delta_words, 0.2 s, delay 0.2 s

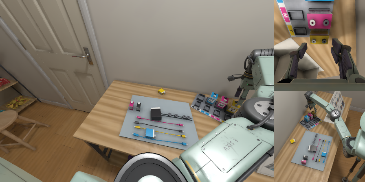R 616 404 364, 20 96 -17, 65 0 76, 68. Base. Head 19 43. Camera 523, 0 68 73, 100 0 0

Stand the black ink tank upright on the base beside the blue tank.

R left 30 up 7 near 1 cw 4 tipright 1 open 6 B500500500
